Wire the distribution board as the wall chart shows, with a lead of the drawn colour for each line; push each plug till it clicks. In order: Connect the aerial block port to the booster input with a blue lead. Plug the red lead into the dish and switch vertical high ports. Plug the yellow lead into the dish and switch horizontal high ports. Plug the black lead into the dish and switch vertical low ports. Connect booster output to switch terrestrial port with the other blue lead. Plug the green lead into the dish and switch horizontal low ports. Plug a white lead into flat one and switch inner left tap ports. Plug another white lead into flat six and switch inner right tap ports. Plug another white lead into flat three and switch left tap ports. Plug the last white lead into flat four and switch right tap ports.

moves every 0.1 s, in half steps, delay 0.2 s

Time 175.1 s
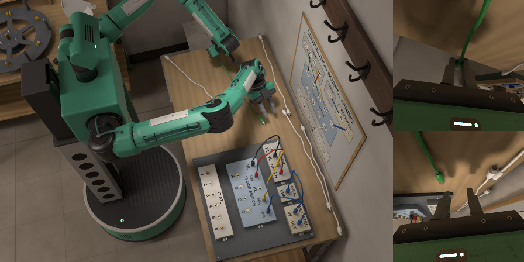C560 R547875484536575445584500555032e491797436 L486876578463576554418500443014e444787599

hold
hold
hold
hold
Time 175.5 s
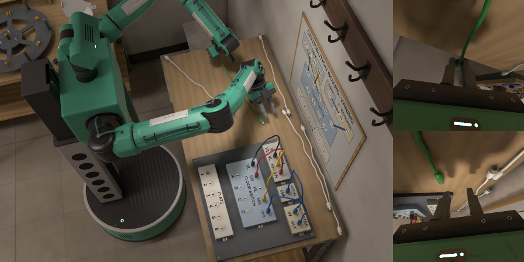C560 R547875484536575445584500555032e491797436 L486876578463576554418500443014e444787599

hold
hold
hold
hold
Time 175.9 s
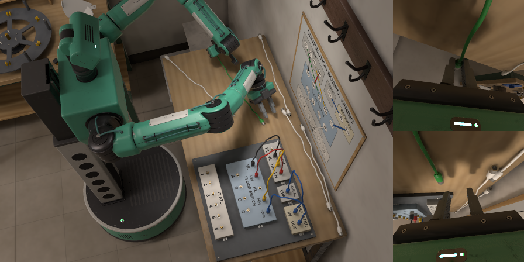C560 R547875484536575445584500555032e491797436 L486876578463576554418500443014e444787599

hold
hold
hold
hold
